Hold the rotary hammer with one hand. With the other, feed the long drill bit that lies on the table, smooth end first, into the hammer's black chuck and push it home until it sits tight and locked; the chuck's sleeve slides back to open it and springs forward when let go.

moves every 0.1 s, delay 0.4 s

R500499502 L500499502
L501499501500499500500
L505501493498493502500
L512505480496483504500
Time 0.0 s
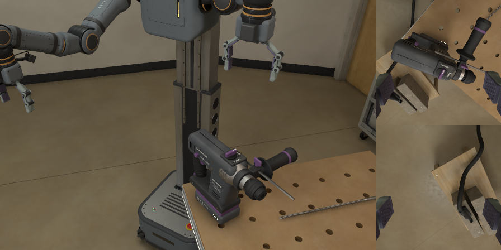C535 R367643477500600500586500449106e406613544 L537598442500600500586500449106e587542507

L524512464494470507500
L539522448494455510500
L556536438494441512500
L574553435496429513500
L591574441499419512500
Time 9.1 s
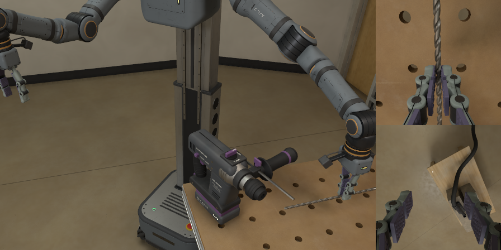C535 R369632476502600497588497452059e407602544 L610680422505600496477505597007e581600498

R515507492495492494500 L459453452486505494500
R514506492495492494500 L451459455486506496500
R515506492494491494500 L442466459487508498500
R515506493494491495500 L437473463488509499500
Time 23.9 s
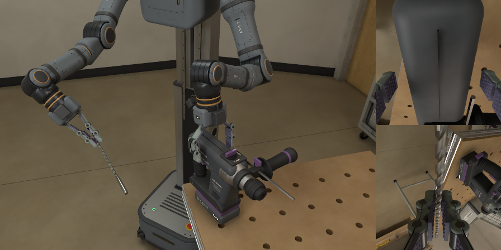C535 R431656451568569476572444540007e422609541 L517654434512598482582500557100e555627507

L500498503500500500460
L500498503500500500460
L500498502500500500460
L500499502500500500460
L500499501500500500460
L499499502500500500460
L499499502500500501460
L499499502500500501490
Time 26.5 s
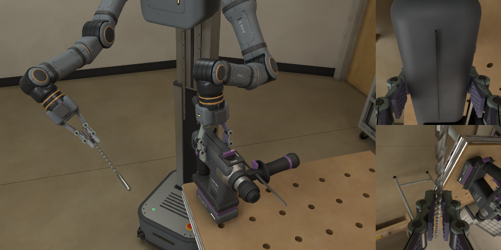C535 R429655450565572475572453551007e422608541 L518654435509598481591500543064e560625507

R488491499486486509500 L504495507499527500500
R489491499486486509500 L504495506499526500500
R488491499485486509500 L504495506499526500500
R489492498485487508500 L504495505499526500500
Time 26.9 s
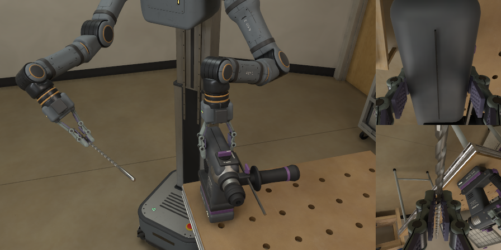C535 R425654449560576474568469566007e421607540 L519654436503598480599500516064e568621508

R489493498485487508500 L504495505499526500500
R490494498485486507500 L504495505500526500500
R490494498484486507500 L504495504500526500500
R490495498484487507500 L504495504500526500500
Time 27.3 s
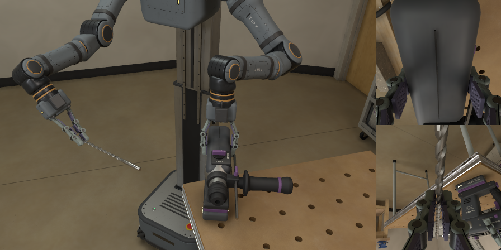C535 R421651448556578471560486579007e420606540 L521654438497598479599500488064e577615508

R490495498483487506500 L504495504500526500500
R490497497483487506500 L504495504500526500500
R490497497483487506500 L504495504500526500500
R491498496483488506500 L503495503500525500500
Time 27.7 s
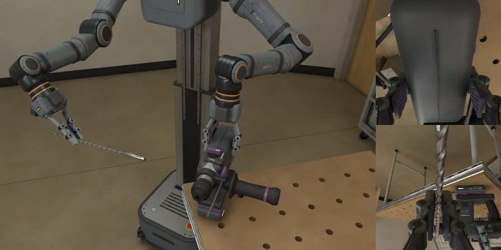C535 R418650446554577468548503588007e419606541 L522654438491598481592501461064e583608508

R491499496483489506500 L503495503500525500500
R491500496482489505500 L503495503500525500500
R491501497482489505500 L503495503500526500500
R491501497481490505500 L502495502500526500500
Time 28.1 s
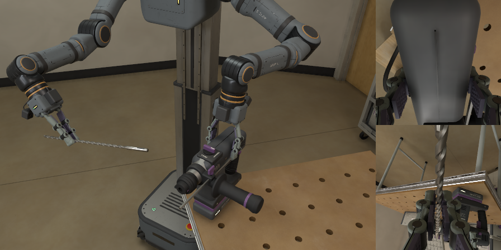C535 R416649444554575462534522591007e418607541 L523654438486598484578501437064e587601507

R491501496481491506500 L502495502500526500500
R491502496480492506500 L502495502499526500500
R491502496480493506500 L501495502499526500500
R491503497480494505500 L501496502499526500500
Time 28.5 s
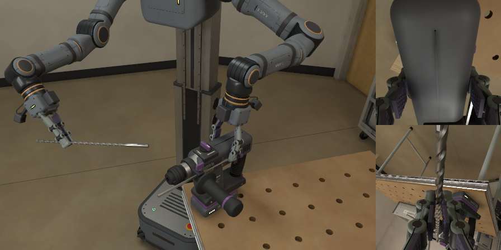C535 R413650442554571456521540589007e416607542 L524654438483598488558501418064e589598506

R493502498479495505500 L501497502499525500500
R497502498479496505500 L500498502499523500500
R502500499480497504500 L500498502499520500500
R507499501485499503500 L500499502499515500500
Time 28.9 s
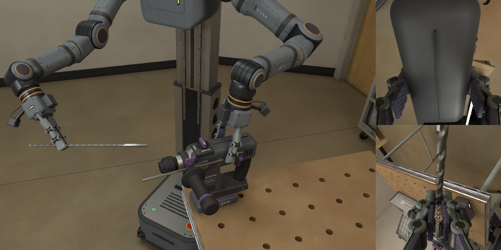C535 R410651440555565447510558581007e415609544 L525654437480598494533501406064e587600505

R511498502 L501499502499511500500
R511498502
R509498502 L501499502
R505498501499499499500
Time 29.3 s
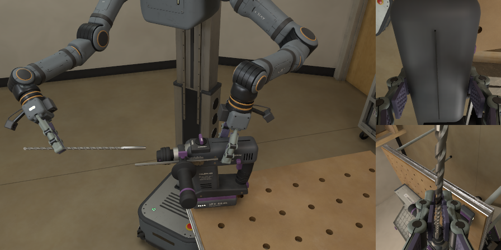C535 R409652438554556437502574568007e415613547 L525654437479598499508501400064e584603505

hold
R501499502
hold
R500498502500500500500
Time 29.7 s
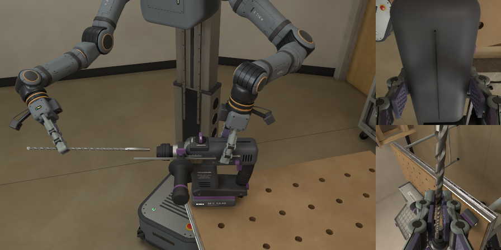C535 R411652438553552433501579562007e418617550 L525654437479598501501501400064e583605504

hold
hold
R502499502
R503501501
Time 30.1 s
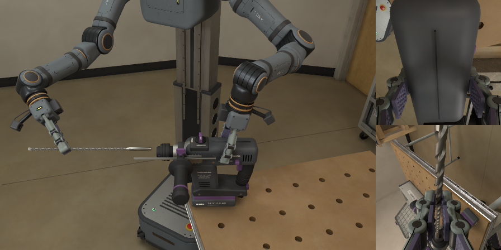C535 R412652438554552433501579561007e418616549 L525654437479598501501501400064e583605504

R505503501500499500500
R505504500
R505504500
R505503500
hold
R502500501
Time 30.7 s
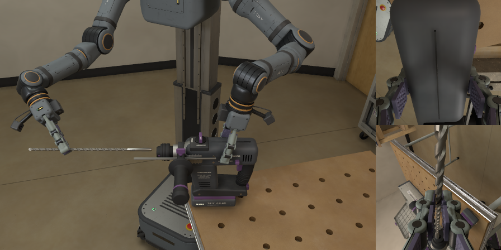C535 R413653438554552433500579562007e418617549 L525654437479598501500501400064e583605504

hold
R500499502
hold
hold
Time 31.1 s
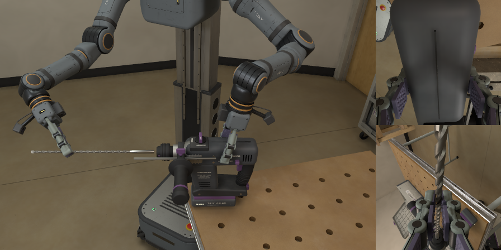C535 R414654437554552434500579562007e419616548 L525654437479598501500501400064e583605504

R501498503
R502498503
R504498503
R506498503
R508499503
R509499503
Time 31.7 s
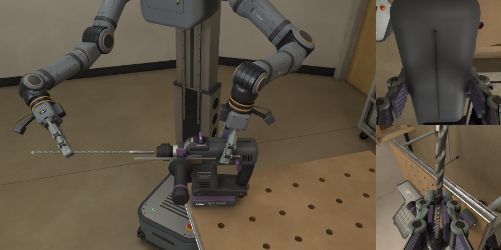C535 R414655437554552434500579562007e419616548 L525654437479598501500501400064e583605504

R509499502
R509498502
R509498502
R509498502
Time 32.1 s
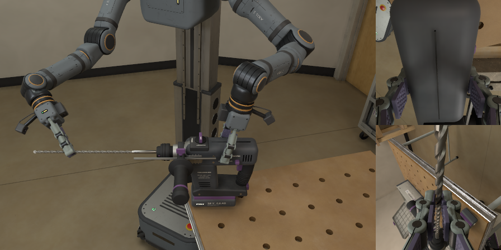C535 R416655438554552434500579562007e420617549 L525654437479598501500501400064e583605504

R508498502
R508498502
R509498502
R509498502
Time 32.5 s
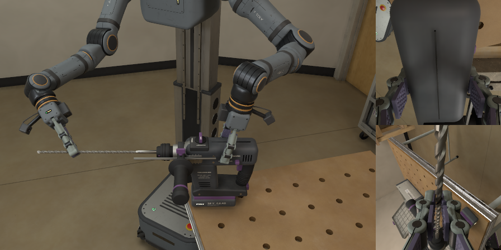C535 R419655438554552434500579562007e422618550 L525654437479598501500501400064e583605504

R509498502
R509499502
R509499502
R508499502
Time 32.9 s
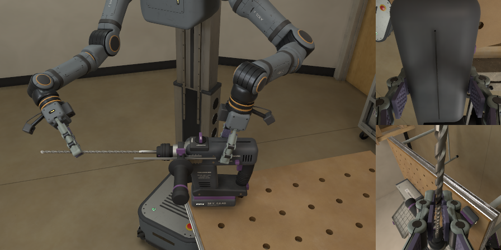C535 R421654438554552434500579562007e424619550 L525654437479598501500501400064e583605504

R508498502
R508498502
R509498502
R509498502
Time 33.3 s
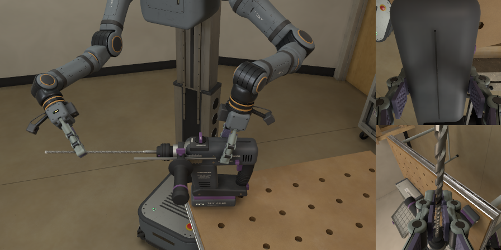C535 R424655438554552434500579562007e426620550 L525654437479598501500501400064e583605504

R509499502
R509499502
R507499502
R500498502 L501499502500500500500
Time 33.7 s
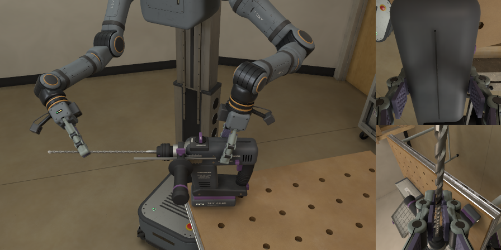C535 R426654438554552434500579562007e427621551 L525654437479598501500501400064e583605504

hold
hold
hold
hold
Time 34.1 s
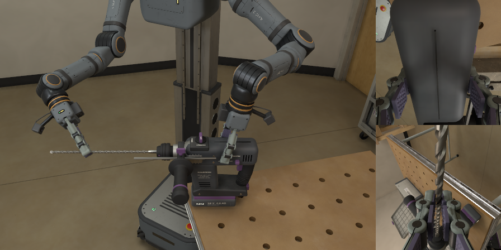C535 R427655438554552434500579562007e429622551 L525654437479598501500501400064e583605504

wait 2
R500498501
R498498501
R496498501
R494498501
R492498502
R500498502 L500499502
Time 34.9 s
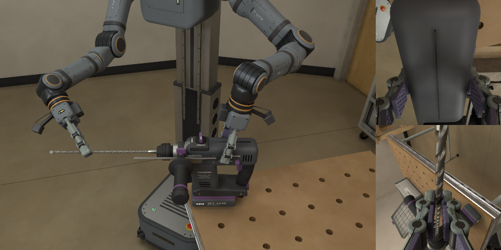C535 R427655438554552434500579562007e429621551 L525654437479598501500501400064e583605504

hold
hold
hold
hold
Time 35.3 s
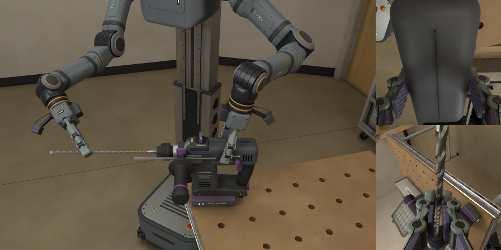C535 R427655438555552434500579562007e428621550 L525654437479598501500501400064e582605504

hold
R500498502500500500517
hold
hold
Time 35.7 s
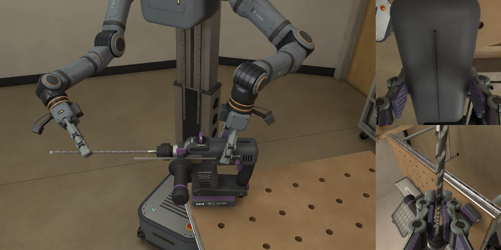C535 R427655438555552434500579562007e428621551 L525654437479598501500501400064e583605504

R499499502500500501500
hold
hold
hold
R498498503
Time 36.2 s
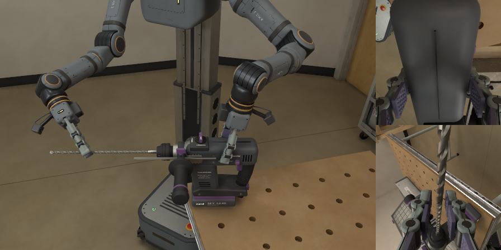C535 R427654438555552434500579562023e428621551 L525654437479598501500501400064e582605504

R496496506
R490492511
R484488516
R478484519
R476483522
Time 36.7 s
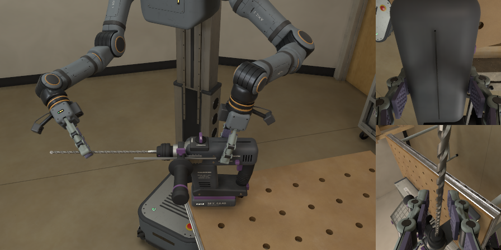C535 R427654438554552434499579562024e428621551 L525654437479598501500501400064e582605504

R477484520 L500498502500499500500
R482487516 L500498502500497500500
R488491511 L500498503500494500500
R494495507 L500497503500489500500
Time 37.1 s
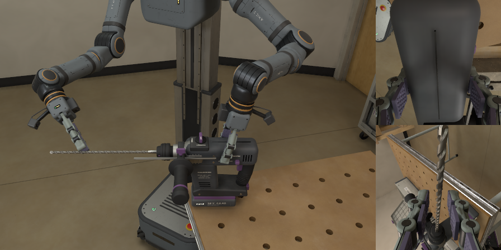C535 R423652441554552434499579562024e427623553 L525654437479598501500501400064e582605504

L500496503500483500500
L501495503500478500500
L501495503500475500500
L501495503500474500500
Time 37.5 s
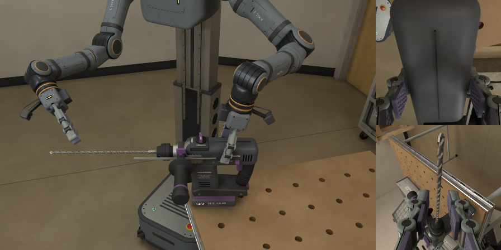C535 R417648446554552434499579562024e424625556 L525654437479598501501501400064e583605504

L501495504500474500500
L500495504500474500500
L500495504500474500500
L499495504500474500500
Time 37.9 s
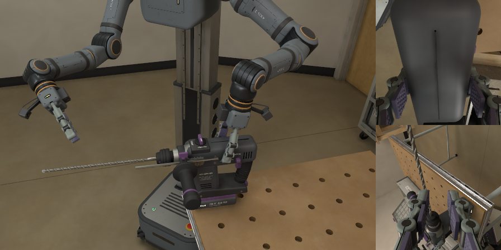C535 R416647447554552434499579562024e423625557 L524654438479598496520501402064e586602505

L499495503500474500500
L499495503500474500500
L499495503500474500500
L499495503500474499500
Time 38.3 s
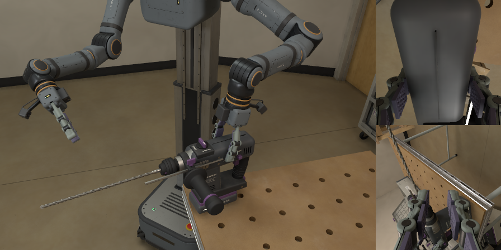C535 R416647447554552434499579562024e423625557 L524654438481598491546501411064e588599506

L498495502500474499500
L498495502500474499500
L498495501500474499500
L498495501500474499500
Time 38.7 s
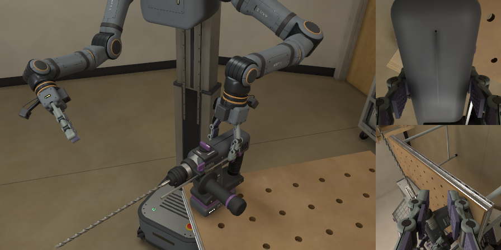C535 R416647447554552434499579562024e423625557 L523654439484598486568501427064e588599506

L498495501500474499500
L498495501499474499500
L498495501499474499500
L497495500500474500500
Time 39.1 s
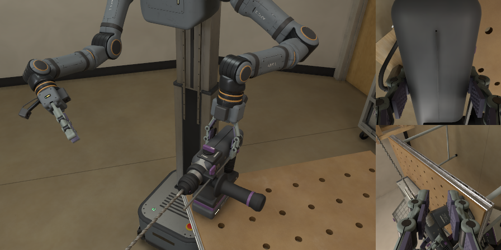C535 R416647447554552434499579562024e423625557 L522654439488598483585501448064e586604507

L496495500500474500500
L496495500500474500500
L496495500500474499500
L496495500500474500500
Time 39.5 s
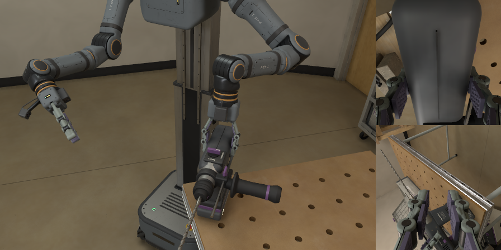C535 R416647447554552434499579562024e423625557 L521654438494598480596501473064e581611508

L496495499500474500500
L496495499500475500500
L497496499500475499500
L496497498500475499500
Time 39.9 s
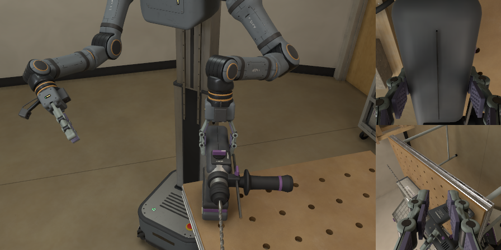C535 R416648447554552434499579562024e424625557 L520654437499598479600501501064e573618508

L496497498500476500500
L496498498500478500500
L497498499499483501500
L498498500499487501500
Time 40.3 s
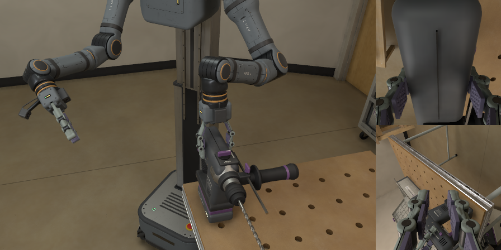C535 R416648447554552434499579562024e424625557 L518654436505598480596501528064e565623508

hold
hold
R500498502
hold
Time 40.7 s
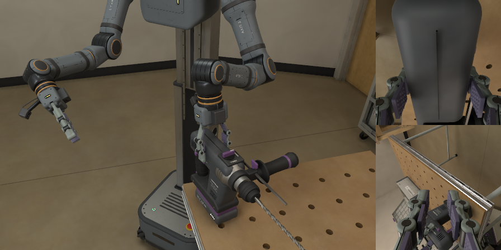C535 R416647447554552434499579562024e424625557 L517654435510598482587500549064e557626507

hold
L500498503499498501536
hold
hold
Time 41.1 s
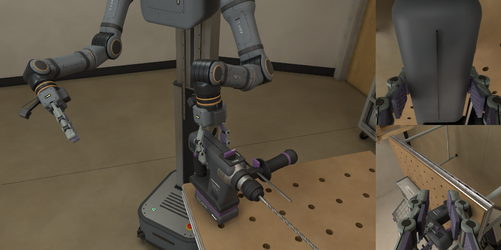C535 R416647447554552434499579562024e424625557 L517654434511598482584500554064e555627507

L500499502
hold
L500499501500499500500
L499499501
hold
